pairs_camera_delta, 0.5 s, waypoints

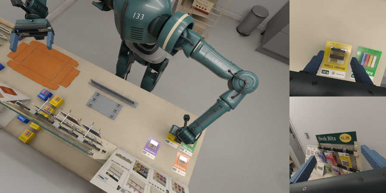R -420 -184 550, 17 90 -39, -98 12 -16, 110. L 185 208 838, 3 21 98, 87 48 -12, 66. Base. Camera 878, 9 -40 -91

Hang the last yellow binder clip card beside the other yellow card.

R: position x=+0 y=+1 z=+0 | L: position x=-5 y=+16 z=+24 rotation rx=-0.5 ry=+0.2 rz=-1.3 grip=-8 | base forward=+0 left=+0 turn_left=+0.0
